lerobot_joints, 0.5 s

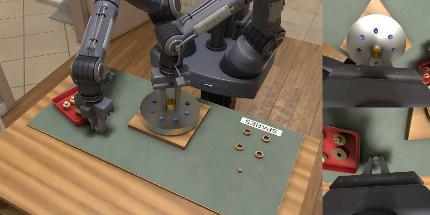R joints -10 54 -2 62 -20 68 18, 609 -135 23, 0 0 -100, 0 100 0, 21. L joints -24 36 4 92 -22 63 -101, 457 40 86, 0 0 -100, 64 -77 0, 31. Torso joints 498. Base. Camera 1171 414 822, -63 -36 -69, -49 87 -1
{"right_j1.pos": -10.3, "right_j2.pos": 54.3, "right_j3.pos": -1.5, "right_j4.pos": 62.4, "right_j5.pos": -20.2, "right_j6.pos": 67.7, "right_j7.pos": 18.0, "right_grip.pos": 19, "left_j1.pos": -24.4, "left_j2.pos": 35.7, "left_j3.pos": 3.9, "left_j4.pos": 92.3, "left_j5.pos": -22.4, "left_j6.pos": 63.4, "left_j7.pos": -100.5, "left_grip.pos": 28, "t1.pos": 497.8, "forward.pos": 0.0, "left.pos": 0.0, "turn_left.pos": 0.0}

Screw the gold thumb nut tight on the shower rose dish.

{"right_j1.pos": -10.3, "right_j2.pos": 54.4, "right_j3.pos": -1.5, "right_j4.pos": 62.5, "right_j5.pos": -20.2, "right_j6.pos": 67.6, "right_j7.pos": 18.0, "right_grip.pos": 0, "left_j1.pos": -15.4, "left_j2.pos": 36.9, "left_j3.pos": 16.7, "left_j4.pos": 92.4, "left_j5.pos": -30.2, "left_j6.pos": 65.9, "left_j7.pos": -155.7, "left_grip.pos": 0, "t1.pos": 498.7, "forward.pos": 0.1, "left.pos": 0.0, "turn_left.pos": 0.0}
